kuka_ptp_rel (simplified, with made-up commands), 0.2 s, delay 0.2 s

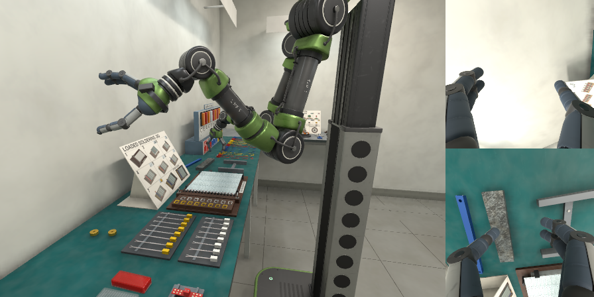R joints 34 15 79 21 -59 145, 546 -493 99, 0 0 -100, -100 9 0, 68, tips 0 -43 145, 12 42 146, -12 42 147. L joints 35 9 127 0 -86 -43, 585 499 456, 98 14 -13, -19 50 -84, 119, tips 0 69 145, 12 -67 146, -12 -67 147. Torso joints 749. Base. Camera 203 991 481, 19 -95 -24, -98 -20 0

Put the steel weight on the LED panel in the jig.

R: PTP_REL {A1 -0.12, A2 -0.14, A3 0.30, A4 -0.16, A5 -0.07, A6 0.18}
R: GRIP(67.7)
L: PTP_REL {A1 0.22, A2 0.05, A3 -0.18, A4 0.21, A5 0.09, A6 -0.10}
L: GRIP(118.8)
SET_base({forward 0.2, left 0.2, turn_left 0.04})
